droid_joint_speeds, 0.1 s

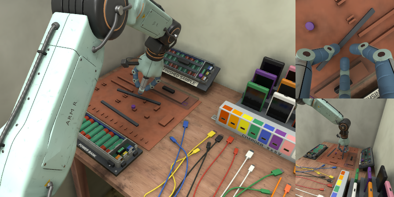R joints 33 33 80 27 58 -28, 512 -261 46, 18 21 -96, 94 -33 10, 20, tips 0 -18 147, 15 9 146, -15 9 147. Torso joints 150. Camera -254 -161 608, 78 -12 -62, -13 -99 4

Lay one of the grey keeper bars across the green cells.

[-0.24, -0.01, -0.20, -0.71, 0.10, 1.33, 0.86, 0.000, 0.000, 0.000, 0.000, 0.000, 0.000, 0.000, 0.000, 0.000, 0.000]
